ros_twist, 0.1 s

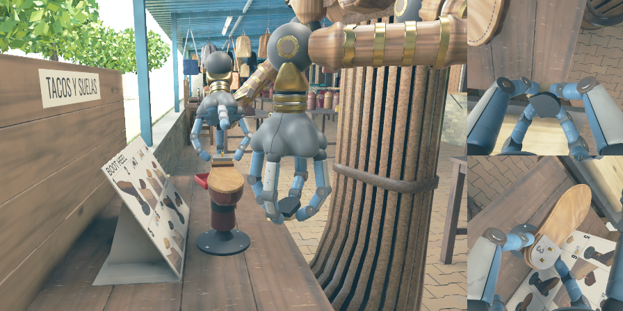R 563 61 245, 19 51 -84, 94 -35 0, 60, tips 0 -40 179, 146 0 157, 0 40 178, -145 0 159. L 574 376 205, 0 0 -100, -85 -52 0, 37, tips 0 26 176, 27 1 177, 1 -31 178, -28 2 177. Camera 909 852 433, -42 -88 -22, -90 43 0

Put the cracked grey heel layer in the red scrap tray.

right_twist: {linear: {x: 0.000, y: 0.000, z: 0.000}, angular: {x: 0.00, y: 0.00, z: 0.00}}
right_gripper: {position: 0.061}
right_thumb: {thumb_x: 0.000, thumb_y: 0.000, thumb_z: 0.000}
right_index: {index_x: 0.000, index_y: 0.000, index_z: 0.000}
right_middle: {middle_x: 0.000, middle_y: 0.000, middle_z: 0.000}
right_ring: {ring_x: 0.000, ring_y: 0.000, ring_z: 0.000}
left_twist: {linear: {x: -0.029, y: -0.014, z: -0.189}, angular: {x: -0.02, y: 0.02, z: -0.51}}
left_gripper: {position: 0.021}
left_thumb: {thumb_x: 0.000, thumb_y: 0.000, thumb_z: 0.000}
left_index: {index_x: 0.000, index_y: 0.000, index_z: 0.000}
left_middle: {middle_x: 0.000, middle_y: 0.000, middle_z: 0.000}
left_ring: {ring_x: 0.000, ring_y: 0.000, ring_z: 0.000}
